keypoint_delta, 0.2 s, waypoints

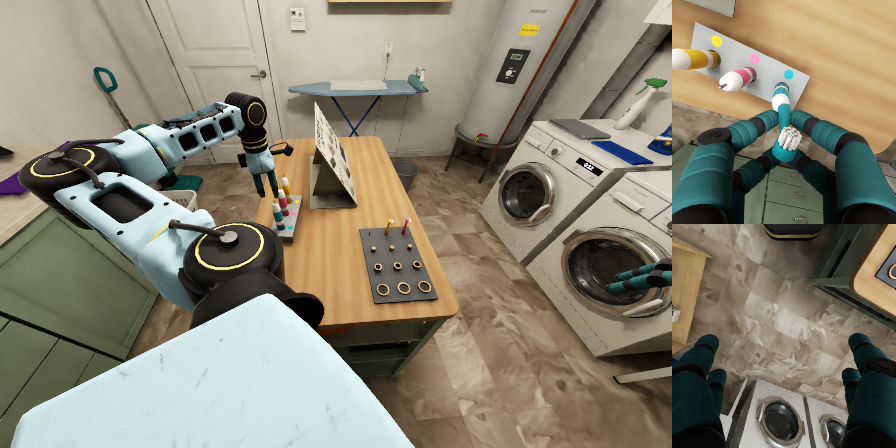R 476 308 122, 0 100 0, -52 0 86, 112, tips 19 -66 131, 19 66 131, -19 66 131, -19 -66 131. L -197 399 525, 1 100 0, 36 0 -93, 7, tips 19 12 131, 19 -11 131, -19 -6 129, -19 6 129. Base. Head 59 45. Camera 595, 0 71 70, 100 0 0

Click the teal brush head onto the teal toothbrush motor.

R500500500500500500500500500 L490500501497500505502499493t500493497i500510496m500504498r500496498 B500500500
